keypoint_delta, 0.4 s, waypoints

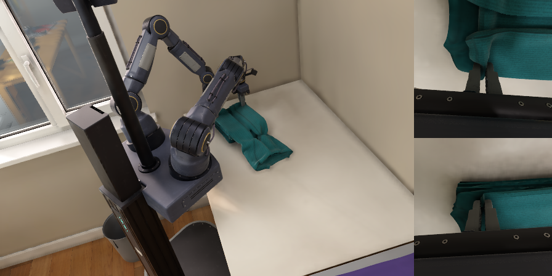R -18 968 1506, 0 100 0, 43 0 -90, 6. L -158 967 1439, 0 100 0, 43 0 -90, 8. Base. Camera 1048, -13 60 79, 98 20 0

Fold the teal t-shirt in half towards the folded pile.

R500500500494500514506500487 L500501500503499494496499508
